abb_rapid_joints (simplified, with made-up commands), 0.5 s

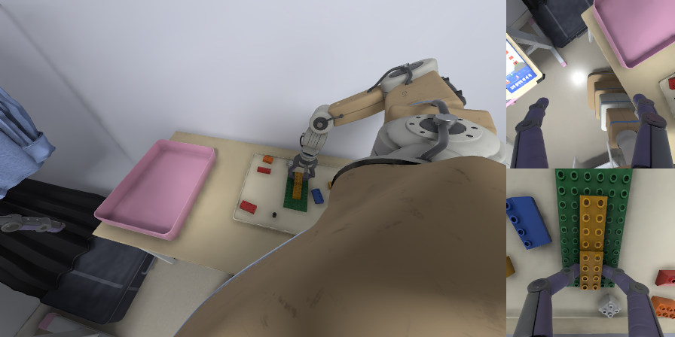R joints 77 81 -117 102 -48 -10 76, 241 -512 772, 2 0 -100, 86 52 2, 25, tips 0 -21 145, 0 20 145. L joints 125 20 -108 94 -83 32 -110, 400 194 1090, 0 0 -100, 0 -100 0, 126, tips 0 75 146, 0 -74 147. Torso joints 525. Base. Head -45 51. Camera 73 -56 1389, 44 -44 -78, -71 -71 0
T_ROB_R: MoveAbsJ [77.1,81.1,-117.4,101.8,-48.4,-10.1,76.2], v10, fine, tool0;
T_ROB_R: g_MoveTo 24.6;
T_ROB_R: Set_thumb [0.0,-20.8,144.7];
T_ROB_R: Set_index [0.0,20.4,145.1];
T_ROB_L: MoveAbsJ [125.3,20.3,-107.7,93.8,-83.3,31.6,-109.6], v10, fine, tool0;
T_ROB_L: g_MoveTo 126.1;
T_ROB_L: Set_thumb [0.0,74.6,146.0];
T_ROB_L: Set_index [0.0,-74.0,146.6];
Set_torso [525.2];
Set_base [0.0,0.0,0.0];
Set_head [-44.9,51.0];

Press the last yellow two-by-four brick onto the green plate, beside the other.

T_ROB_R: MoveAbsJ [76.6,81.1,-117.5,102.2,-48.0,-10.5,76.4], v10, fine, tool0;
T_ROB_R: g_MoveTo 9.8;
T_ROB_R: Set_thumb [0.0,8.3,131.0];
T_ROB_R: Set_index [0.0,-19.9,123.6];
T_ROB_L: MoveAbsJ [125.3,20.4,-107.7,93.9,-83.3,31.5,-109.6], v10, fine, tool0;
